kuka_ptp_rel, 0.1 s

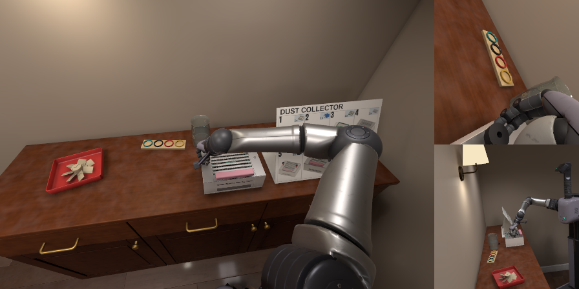R joints 118 72 50 117 59 50 -120, 499 -241 962, 0 0 -100, 100 -3 0, 18, tips 13 23 105, 20 55 105, 5 53 105, -9 36 47. Torso joints 810. Base. Head -33 46. Camera 116 -46 1484, 58 -38 -72, -55 -83 0

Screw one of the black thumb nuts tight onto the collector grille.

PTP_REL {A1 1.03, A2 0.46, A3 0.30, A4 0.35, A5 1.16, A6 0.88, A7 -0.99}
GRIP(3.5)
